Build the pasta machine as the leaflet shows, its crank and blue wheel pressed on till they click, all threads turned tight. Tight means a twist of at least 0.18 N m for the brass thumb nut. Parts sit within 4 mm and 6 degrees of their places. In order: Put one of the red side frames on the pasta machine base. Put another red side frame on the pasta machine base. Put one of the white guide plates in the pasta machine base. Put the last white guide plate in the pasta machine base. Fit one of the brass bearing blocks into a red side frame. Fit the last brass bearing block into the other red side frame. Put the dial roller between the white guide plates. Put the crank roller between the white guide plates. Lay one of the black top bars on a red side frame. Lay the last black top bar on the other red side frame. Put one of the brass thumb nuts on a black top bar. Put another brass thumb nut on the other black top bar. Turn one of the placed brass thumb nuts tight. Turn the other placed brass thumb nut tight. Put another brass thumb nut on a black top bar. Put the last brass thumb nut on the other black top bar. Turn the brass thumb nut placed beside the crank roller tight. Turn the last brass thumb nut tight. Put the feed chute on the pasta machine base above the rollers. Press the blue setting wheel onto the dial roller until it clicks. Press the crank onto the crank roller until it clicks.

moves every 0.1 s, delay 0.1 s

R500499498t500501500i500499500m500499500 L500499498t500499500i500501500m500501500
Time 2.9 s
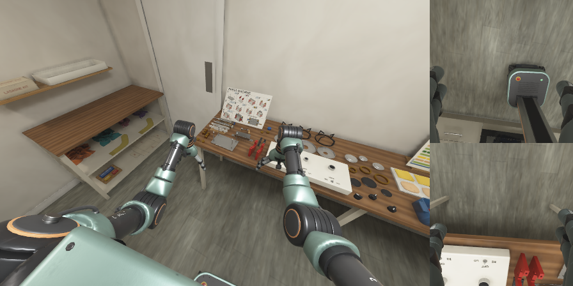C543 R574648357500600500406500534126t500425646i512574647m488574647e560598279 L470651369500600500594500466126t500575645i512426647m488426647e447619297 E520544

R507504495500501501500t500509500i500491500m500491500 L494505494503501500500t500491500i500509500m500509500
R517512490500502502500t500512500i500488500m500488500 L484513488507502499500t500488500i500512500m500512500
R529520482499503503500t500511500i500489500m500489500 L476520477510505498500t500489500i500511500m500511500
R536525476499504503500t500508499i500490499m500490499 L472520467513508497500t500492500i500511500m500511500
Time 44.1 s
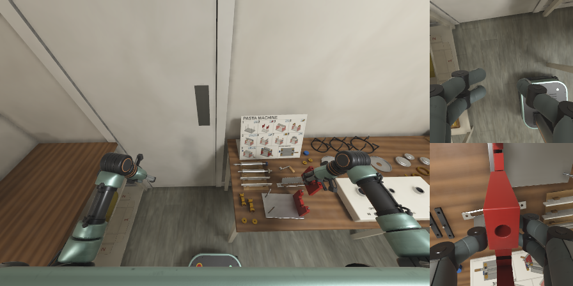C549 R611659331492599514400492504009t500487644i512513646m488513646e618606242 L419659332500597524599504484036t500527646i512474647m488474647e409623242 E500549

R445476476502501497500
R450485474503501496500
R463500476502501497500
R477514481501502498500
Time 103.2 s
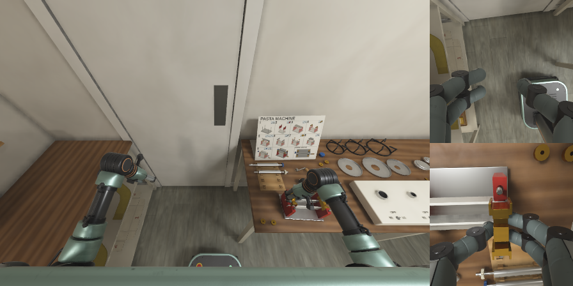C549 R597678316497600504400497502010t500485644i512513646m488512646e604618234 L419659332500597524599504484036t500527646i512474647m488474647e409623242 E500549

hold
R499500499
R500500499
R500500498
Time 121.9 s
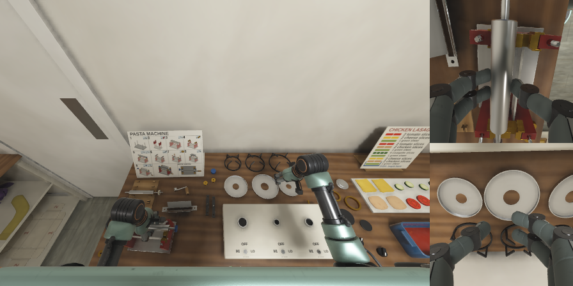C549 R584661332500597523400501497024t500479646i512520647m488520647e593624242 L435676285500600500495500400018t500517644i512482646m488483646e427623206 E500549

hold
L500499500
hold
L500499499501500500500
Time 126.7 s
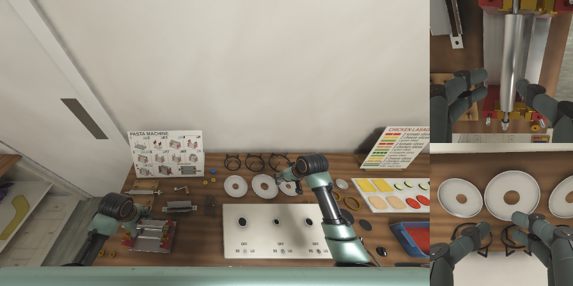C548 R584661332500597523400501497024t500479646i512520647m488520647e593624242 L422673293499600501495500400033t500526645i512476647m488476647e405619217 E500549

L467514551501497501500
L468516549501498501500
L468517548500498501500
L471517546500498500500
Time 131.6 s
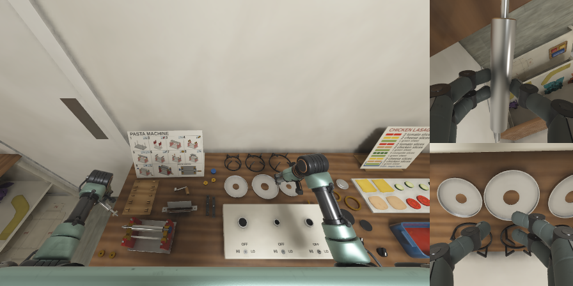C549 R584661332500597523400501497024t500479646i512520647m488520647e594624241 L351683315443582496455464418018t500517644i512482646m488482646e395615240 E500549

L460477483485521520500
L462475485483521520500
L467474487482520520500
L469473489481519519500
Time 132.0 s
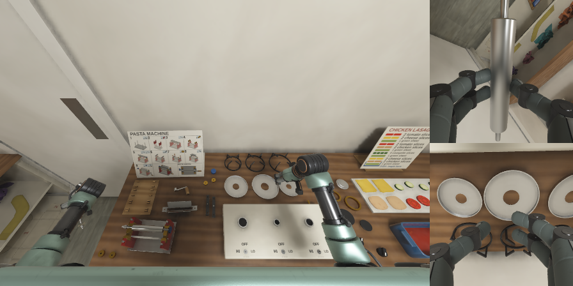C549 R584661332500597523400501497024t500479646i512520647m488520647e594624242 L333673308421562500448434446018t500517644i512482646m488482646e391611233 E500549

L474473491481519518500
L477472494480518519500
L480472495479518519500
L482472498479517519500
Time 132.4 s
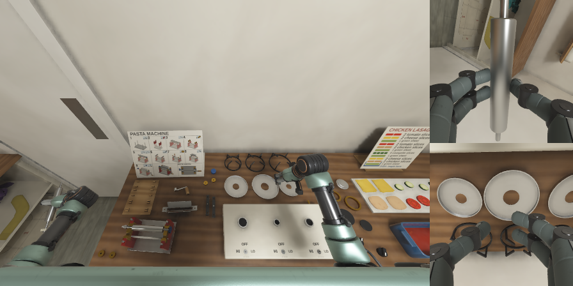C549 R584661332500597523400501497024t500479646i512520647m488520647e594624242 L322662306409540509459411481018t500517644i512482646m488482646e387607228 E500549

L485473499479517519500
L489475501479516518500
L492475502477516519500
L495476503477515519500
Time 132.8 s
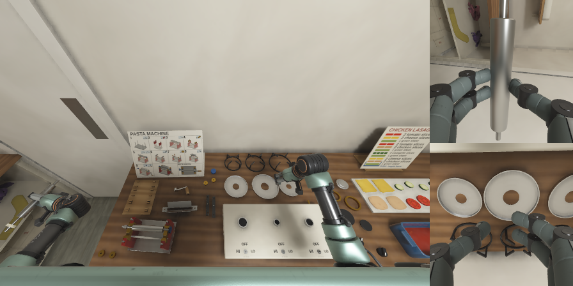C549 R584661332500597523400501497024t500479646i512520647m488520647e594624242 L315651307405520523484403518017t500516644i512482647m488482646e383602223 E500549

L497478504478515519500
L499479505479514519500
L501486503487509512500
L502494500495503505500t500467480i500532483m500531484
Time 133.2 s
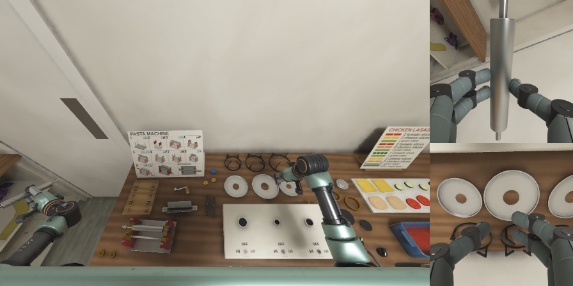C549 R584661332500597523400501497024t500479646i512520647m488520647e594624242 L314643309408504539516414548017t500516644i512482647m488482646e380598220 E500549

hold
L501498499
hold
hold
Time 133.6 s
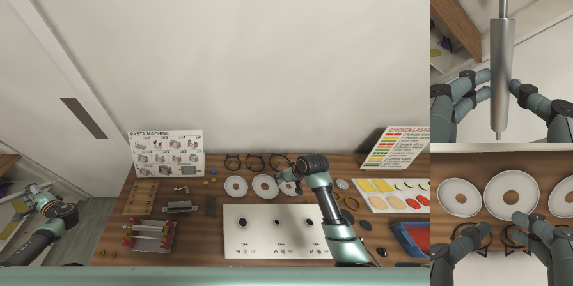C549 R584661332500597523400501497024t500479646i512520647m488520647e594624242 L314643310408503539518415549017t500516644i512482646m488482646e380598220 E500549

hold
L502497498
hold
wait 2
L503491502491505508500
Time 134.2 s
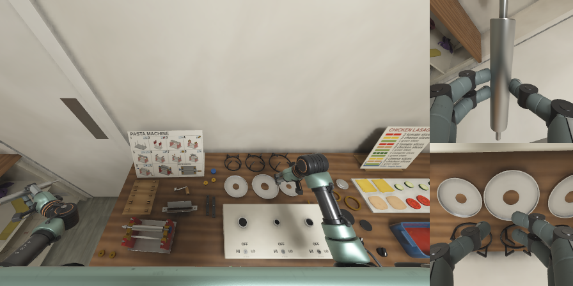C549 R584661332500597523400501497024t500479646i512520647m488520647e594624242 L314643309408503539518415549017t500516644i512482646m488482646e380598220 E500549

L504486506482511516500
L507484508477514520500
L508486507478513521500
L511488508478513522500
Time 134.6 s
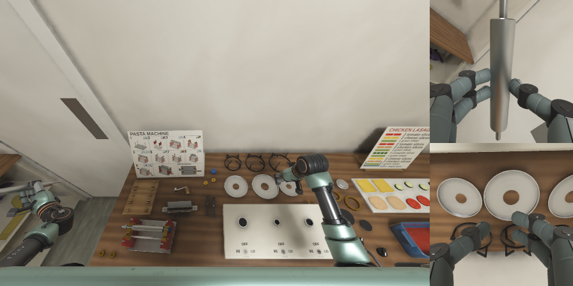C549 R584661332500597523400501497024t500479646i512520647m488520647e594624242 L316637313417494555547440565017t500516644i512482646m488482646e377593218 E500549

L512491508478513521500
L514493507478513521500
L515495507479513522500
L516497506479512523500
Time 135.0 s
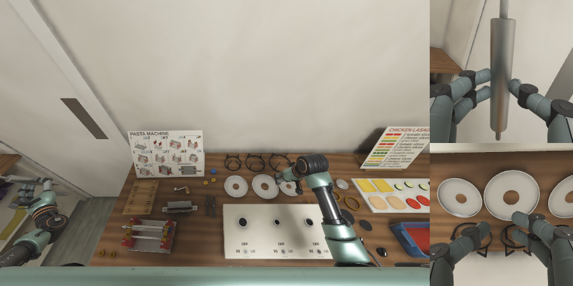C549 R584661332500597523400501497024t500479646i512520647m488520647e594624242 L322635317431491572572480566017t500516644i512482646m488482646e374588216 E500549

L517499505480512523500
L519501504480513523500
L520503503480513523500
L520506502481514524500
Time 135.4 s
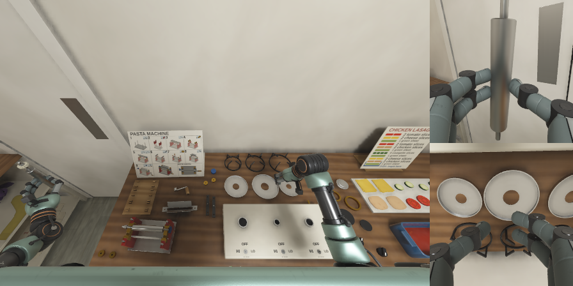C549 R584661332500597523400501497024t500479646i512520647m488520647e594624242 L331637320450495587582529549017t500516644i512482646m488482646e372582216 E500549

L520508501482514524500
L520510499482514524500
L521510498483514523500
L521512496483514524500
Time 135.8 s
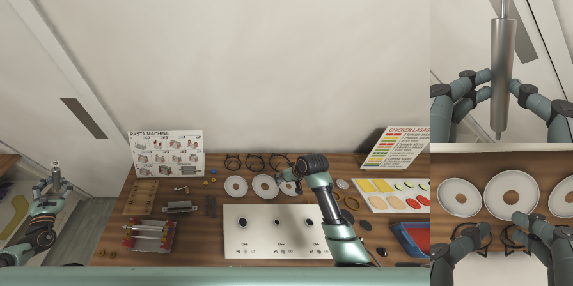C549 R584661332500597523400501497024t500479646i512520647m488520647e594624242 L338642321468503595575562523017t500516644i512482646m488482646e370578216 E500549

L520513494484514524500
L519514492485515524500
L520517490484517525500t500467481m500531484
L519518488485517525500
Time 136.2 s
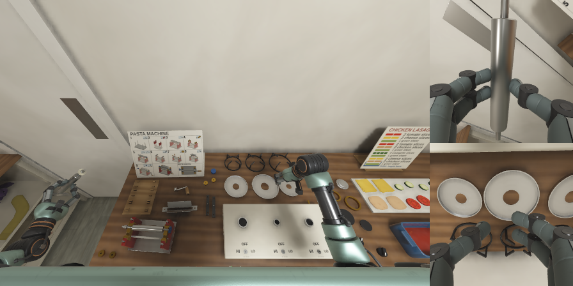C549 R584661332500597523400501497024t500479646i512520647m488520647e594624242 L346649318485518597549587492017t500516644i512482646m488482646e368573217 E500549

L518518486486517524500
L516517485487517522500
L514515486489516520500
L511513487491513517500
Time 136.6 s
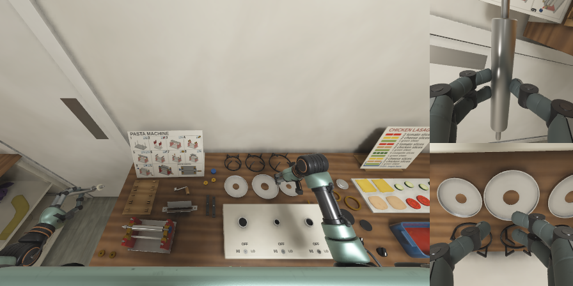C549 R584661332500597523400501497024t500479646i512520647m488520647e594624242 L354658312501535594510593465017t500517645i512483646m488483646e366569219 E500549

L508509490494509512500
L506503494497505506500
L503499497
hold
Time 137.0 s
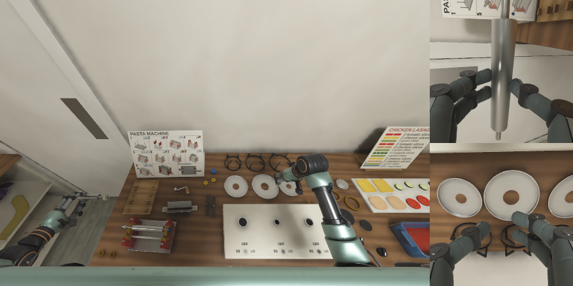C549 R584661332500597523400501497024t500479646i512520647m488520647e594624242 L355660310504539592501592461017t500517645i512483646m488483646e366568220 E500549

hold
B499498500
B497491500
B492481500
B487469500
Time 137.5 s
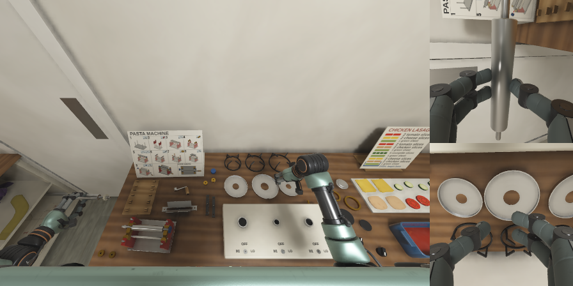C549 R585660332501597523400502497024t500479646i512520647m488520647e597623241 L356661310504539592501592461017t500517645i512483646m488483646e369568219 E500549

B483460500
B481452500
B478446500
B476441500
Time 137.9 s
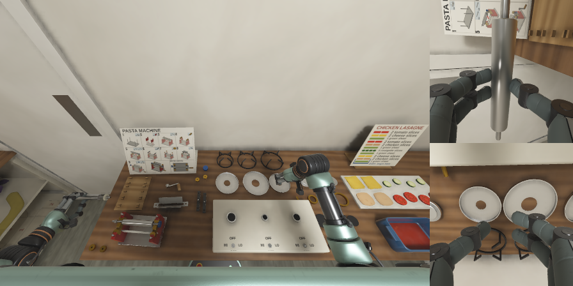C549 R585661332500597523400501497024t500479646i512520647m488520647e598623240 L356660310504539592501592461017t500517645i512483646m488483646e369568219 E500549

B473437501
B473436501
B474437500
B474438500
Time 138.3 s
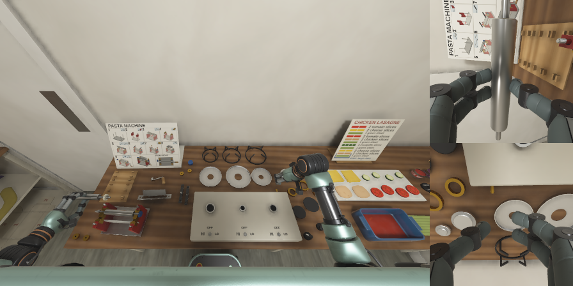C549 R584661332500597523400501497024t500479646i512520647m488520647e597624240 L355660310504539592501592461017t500517645i512483646m488483646e369568218 E500549

B476442500
L500499500 B478447500
B481454500
B484462500
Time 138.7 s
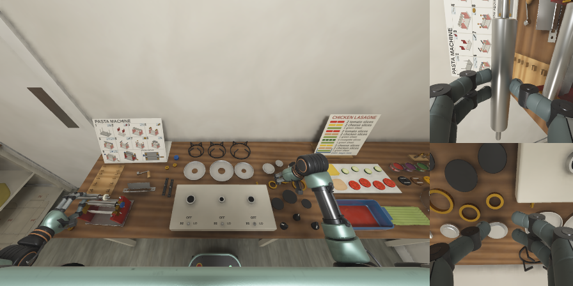C548 R584661332500597523400501497024t500479646i512520647m488520647e595624242 L355660310504539592501592461017t500517645i512483646m488483646e367568219 E500549

B488472500
B493482500
B497492500
hold
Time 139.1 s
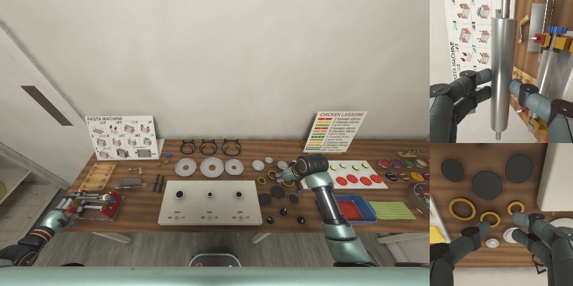C548 R584661332500597523400501497024t500479646i512520647m488520647e592624243 L354660310504539592501592461017t500517645i512483646m488483646e365568220 E500549

hold
hold
hold
hold
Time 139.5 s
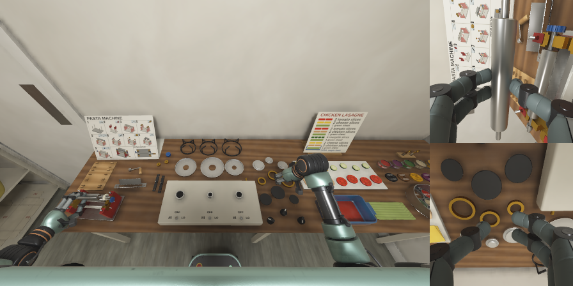C549 R585660332501597523400501497024t500479646i512520647m488520647e595624241 L356661310504539592501592461017t500517645i512483646m488483646e367568219 E500549

hold
hold
hold
hold
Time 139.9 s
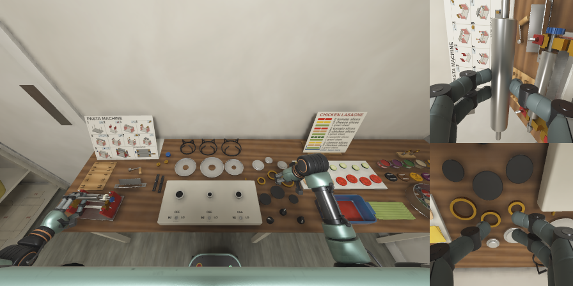C549 R584661332500597523400501497024t500479646i512520647m488520647e593624242 L355660310504539592501592461017t500517645i512483646m488483646e366568220 E500549

B500501500
B500503500
B501504500
hold
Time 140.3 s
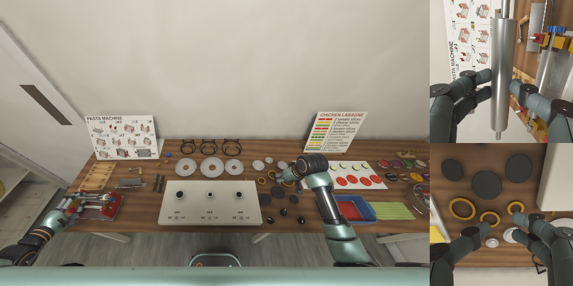C549 R584661332500597523400501497024t500479646i512520647m488520647e593624242 L355660310504539592501592461017t500517645i512483646m488483646e366568220 E500549

hold
hold
L503497498
hold
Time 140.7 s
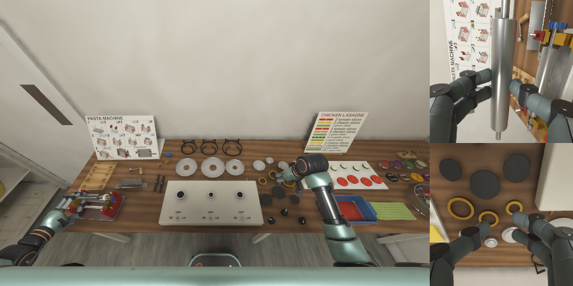C549 R585661332500597523400501497024t500479646i512520647m488520647e594624242 L355661310504539592501592461017t500517645i512483646m488483646e366568219 E500549

hold
hold
hold
hold
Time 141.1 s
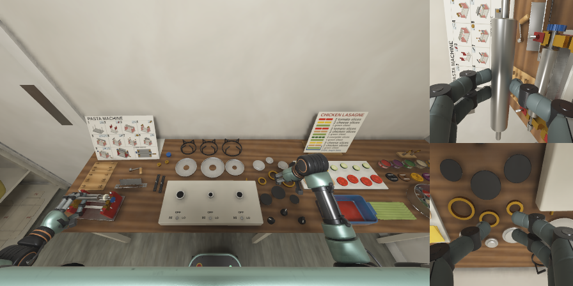C549 R584661332500597523400501497024t500479646i512520647m488520647e594624242 L355660310504539592501592461017t500517645i512483646m488483646e366568220 E500549

hold
L504506499494502500500
L507516500488503500500
L505524500484503501500
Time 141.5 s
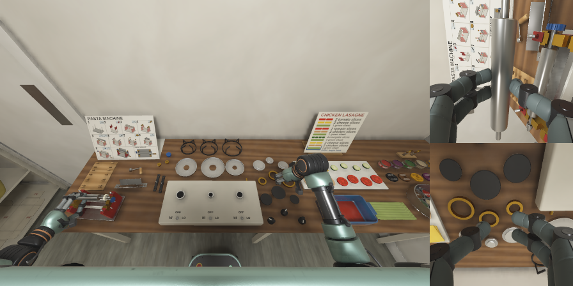C549 R584661332500597523400501497024t500479646i512520647m488520647e594624242 L356663310506544590500590456017t500517645i512483646m488483646e366568220 E500549

L501527498483502502500
L498524498487501503500
L497519498492499503500
L498511498
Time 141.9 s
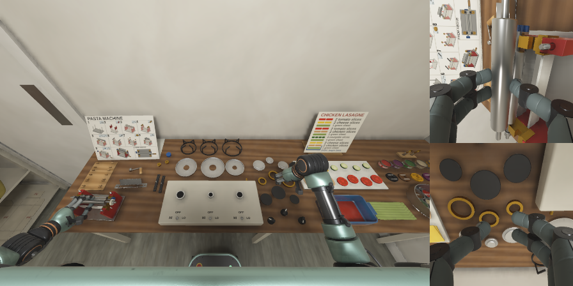C549 R584661332500597523400501497024t500479646i512520647m488520647e594624242 L356675310505562578497578438017t500517645i512483646m488483646e369576217 E500549

L500503499
L501499499500500501500
Lt500466480i500530485m500530485
L501498499500500500500
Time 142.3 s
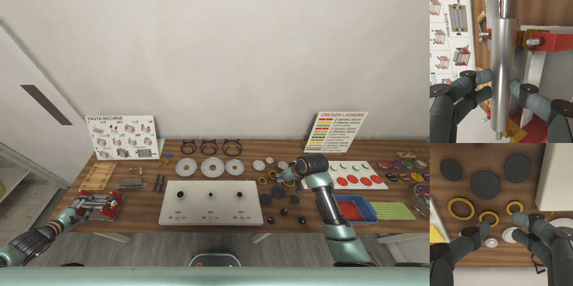C549 R584661332500597523400501497024t500479646i512520647m488520647e594624242 L355676310504563578496578437017t500517645i512483646m488483646e370578217 E500549

hold
hold
L494498499
L489498498
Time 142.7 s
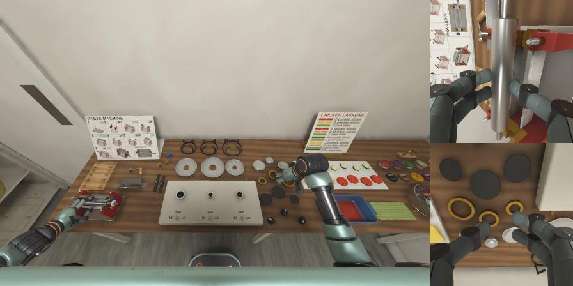C549 R584661332500597523400501497024t500479646i512520647m488520647e594624242 L355676310504563578496578437017t500517645i512483646m488483646e370578217 E500549

L491498498
hold
hold
L502498499
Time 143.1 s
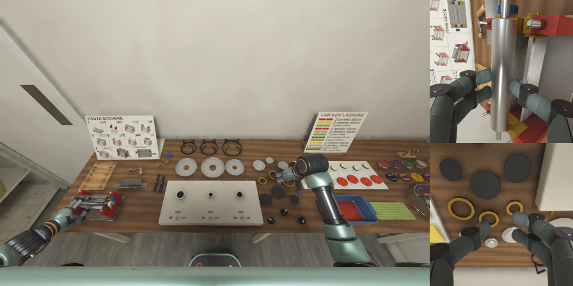C549 R584661332500597523400501497024t500479646i512520647m488520647e594624242 L352677310504563578496578437017t500517645i512483646m488483646e370579217 E500549

hold
hold
hold
hold
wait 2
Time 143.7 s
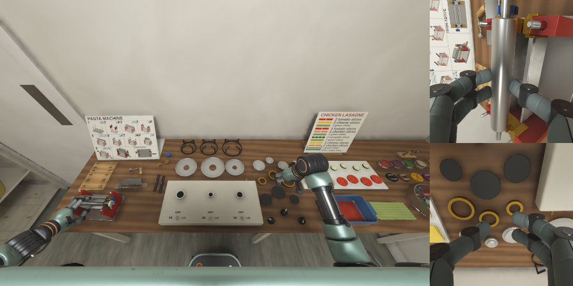C549 R584661332500597523400501497024t500479646i512520647m488520647e594624242 L352677310504563578496578437017t500517645i512483646m488483646e370579217 E500549

hold
L501499498 B500500499
L499499495500499500500 B499501496
L497498492500498500500 B499501493
L496498488500498500500 B498502489
L495498485500497500500 B498503486
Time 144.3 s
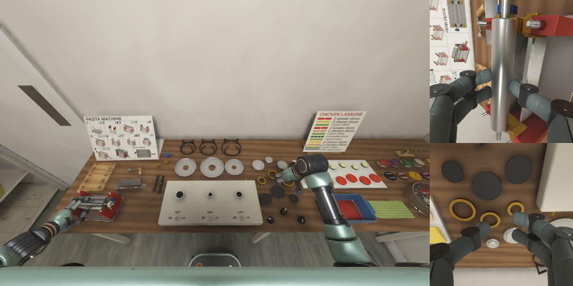C549 R584661332500597523400501497024t500479646i512520647m488520647e594624241 L351677308503563578497578437017t500517645i512483646m488483646e369577217 E500549

L494498484501497500500 B497503482
L493498482500496500500 B497503480
L493498481500496500500 B496503479
L495497480500496500500 B496504480
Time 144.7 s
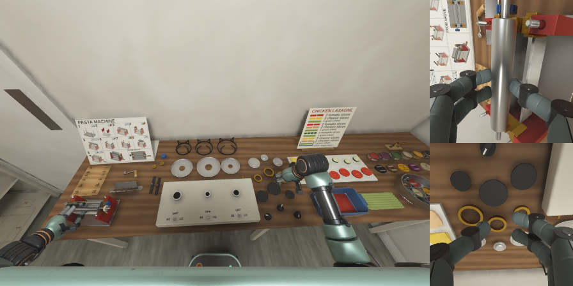C549 R584661332500597523400501497024t500479646i512520647m488520647e594624241 L348677301499563578501578437017t500517645i512483646m488483646e368573217 E500549

L494498480500496500500 B496504480
L494498482500496500500 B497504481
L495498485500497500500 B497503483
L497498487500497500500 B498502486
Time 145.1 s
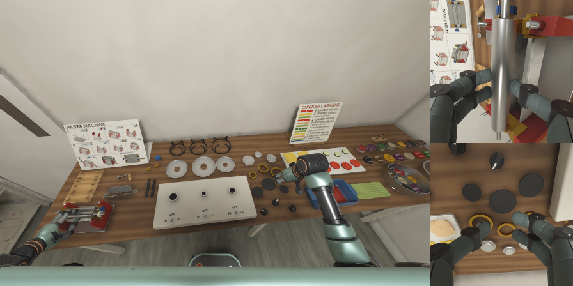C549 R584661332500597523400501497024t500479646i512520647m488520647e594624242 L345677294495563577504577437017t500517645i512483646m488483646e367569217 E500549

L498498490 B498502490
L500498493 B499501494
hold
hold
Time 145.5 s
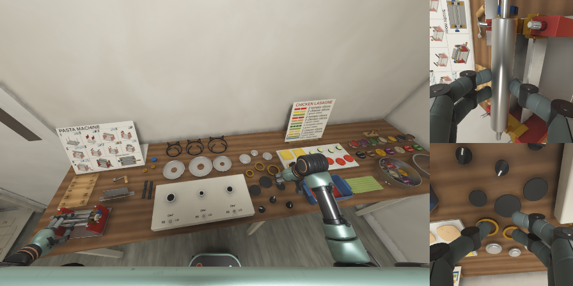C549 R584661332500597523400501497024t500479646i512520647m488520647e594624242 L344677291493563577506577437017t500517645i512483646m488483646e367568216 E500549

hold
L500498499
L494500498
L488503498
